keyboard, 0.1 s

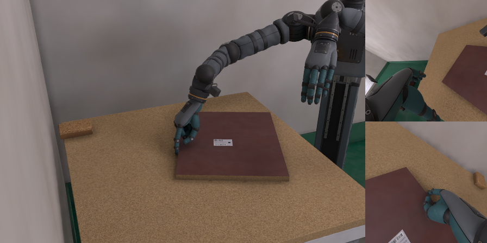R 23 673 1116, 26 96 -6, -91 23 -36, 0, tips 33 78 95, 30 112 120, 6 41 64, -10 38 59, -22 37 55. L 343 458 1027, 0 100 0, 44 0 90, 96, tips 15 12 123, 21 -106 124, 4 -106 125, -13 -107 122, -28 -104 102. Camera 696, -1 47 88, 100 2 0

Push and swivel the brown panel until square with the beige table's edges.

R> d14 r2 s4 i1 q1 l1 index -1 -2 0
